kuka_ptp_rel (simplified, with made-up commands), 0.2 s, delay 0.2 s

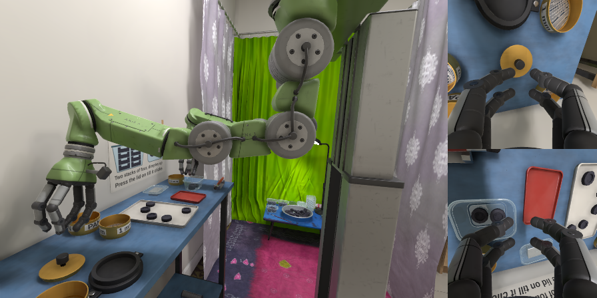R joints 3 -19 89 34 66 -132 -43, 503 -148 92, 0 29 -96, -5 96 29, 25, tips 19 -20 146, 18 20 147, -18 20 146, -18 -20 146. L joints 11 4 66 36 26 -128 -59, 553 376 94, -1 33 -94, -3 94 33, 21, tips 18 19 146, 18 -19 146, -18 -19 146, -18 19 146. Torso joints 689. Base. Camera 99 698 338, 27 -95 -15, -96 -28 3

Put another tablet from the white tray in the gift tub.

R: PTP_REL {A1 -7.22, A2 5.61, A3 -3.17, A4 -2.48, A5 -4.32, A6 1.49, A7 3.05}
R: GRIP(24.7)
L: PTP_REL {A1 0.02, A2 -0.13, A3 0.10, A4 0.08, A5 0.03, A6 -0.03, A7 -0.01}
L: GRIP(21.3)
